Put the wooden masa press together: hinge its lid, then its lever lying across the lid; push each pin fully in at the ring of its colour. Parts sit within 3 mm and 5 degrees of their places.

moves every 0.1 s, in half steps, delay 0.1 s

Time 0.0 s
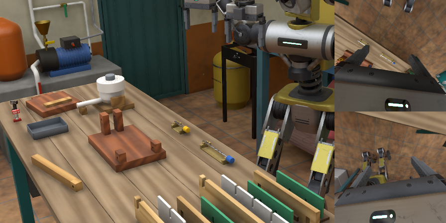C522 R525607718500600500421500561110e536567788 L558606655500600500579500439110e629564651

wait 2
R498500502500502500500
R495500505498506500500
R492500509494508499500
R490500512494510497500e489522518
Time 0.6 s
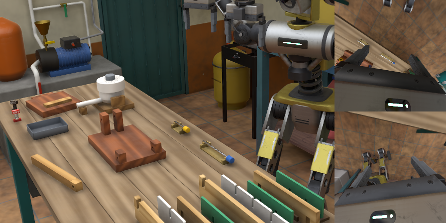C522 R525607719500600499423501563110e536567789 L558606655500600500579500439110e629564651

R487500514492514497500e484526520
R485500516490518496500e484530524
R482502519491522494500e483536527
R478504522489526492500e481544527
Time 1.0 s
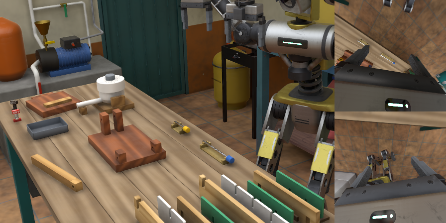C522 R522607722502600492430507571110e533573793 L558606655500600500579500439110e629564651

R474506522487530492500e481550529
R472510523486534489500e479558529
R468514523486538485500e477564526
R462516522487544481500e478564522
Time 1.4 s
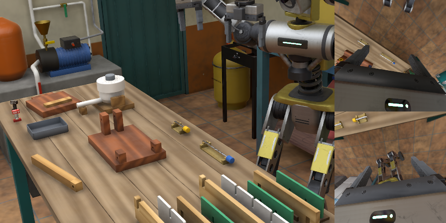C522 R516608727507598481451520585110e529584800 L558606655500600500579500439110e629564651

R456518519488548478500e478564519
R454522516490550476500
R453526514492552474500
R452528510495552473500e485548503
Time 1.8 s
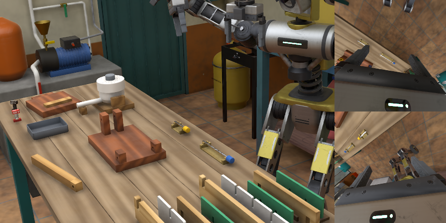C522 R506613731515594468489533594110e524598804 L558606655500600500579500439110e629564651

R450530507497550471500e484546499
R453534504499550471500e483544495
R455536500503550470500e481542491
R456540494506548468500e476540484
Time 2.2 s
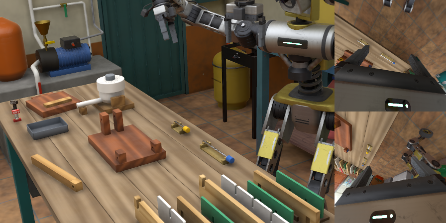C522 R496620732521589459532533589110e521608804 L558606655500600500579500439110e629564651

R457544488508546469500e477536482
R460542483511544470500e476528475
R465542480513544470500e474522473
R465540478517544473500e475520469
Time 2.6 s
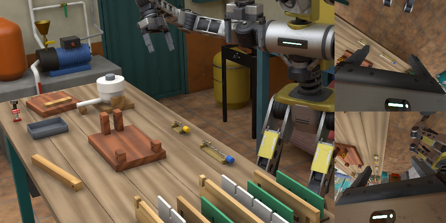C522 R487629729528586457567515573110e516616800 L558606655500600500579500439110e629564651

R468538476519542475500e476516465
R470534474523540476500e476506463 Le500498498
R470530472524540480500e478500462
R466526472530546481500e477490457 Le500502500
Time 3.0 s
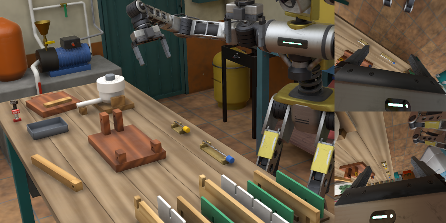C522 R480636724531586460586492551110e511620793 L558606655500600500579500439110e629564651

R468522476529544485500e483484460
R468514484528542491500e487482467
R470508489529542495500e487478467
R469502492529542499500e489474470
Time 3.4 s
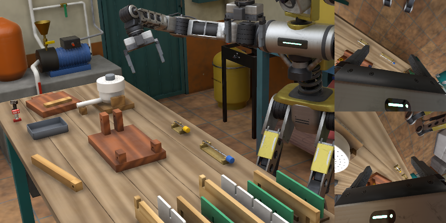C522 R473641720529591470596475515110e506617784 L558606655500600500579500439110e629564651

R468498498526542501500e491472472
R466494506524542502500e494470477
R465490512524542504500e501468484
R465486516521540506500e502468486
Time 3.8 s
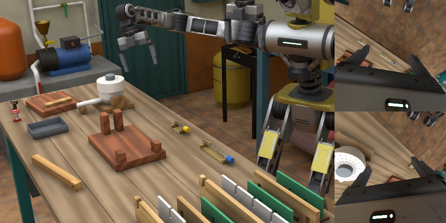C522 R466640720520596481595476479110e504611778 L558606655500600500579500439110e629564651

R468482521519540507500e504470490
R469482525517538507500e502472490
R470480529515536507500e505474495
R472480530513534508500e505476497
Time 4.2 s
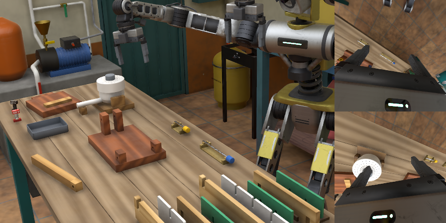C522 R459636725511599490585485449110e505604775 L558606655500600500579500439110e629564651

R474482530513530508500e507476497
R479482527511528508500e505480497
R483482526509524508500e504484501
R486486524507520505500e504486501
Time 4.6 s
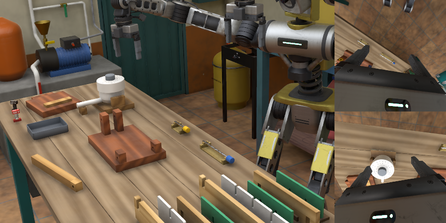C522 R454632731504600496571495430110e506599775 L558606655500600500579500439110e629564651

R489488518505516505500e502486498
R492490513503512505500
R494492509502508502500
R497498506
